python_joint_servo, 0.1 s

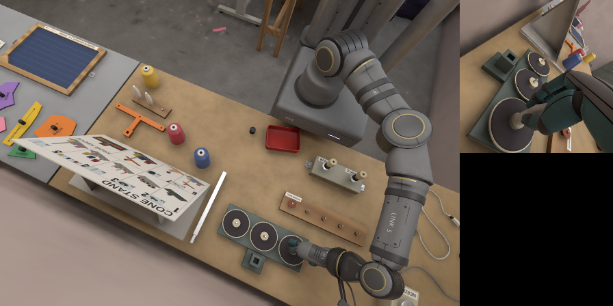R joints -50 82 -66 51 30 85 107, 558 114 77, 2 -3 -100, -14 -99 2, 10, tips 13 28 104, 18 49 105, 4 53 105. Torso joints 574. Base. Camera 620 -101 761, -35 -10 -93, -40 91 5
arm.servo_j([-0.870, 1.426, -1.154, 0.897, 0.529, 1.490, 1.875])
arm.gripper.move(0.010)
arm.move_thumb(0.013, 0.028, 0.104)
arm.move_index(0.018, 0.049, 0.105)
arm.move_middle(0.004, 0.053, 0.105)
torso.move(0.574)
base.move(0.000, 0.000, 0.000)

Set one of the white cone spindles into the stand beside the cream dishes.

arm.servo_j([-0.879, 1.415, -1.153, 0.919, 0.532, 1.473, 1.862])
arm.gripper.move(0.009)
arm.move_thumb(0.013, 0.027, 0.104)
arm.move_index(0.018, 0.050, 0.105)
arm.move_middle(0.004, 0.054, 0.105)
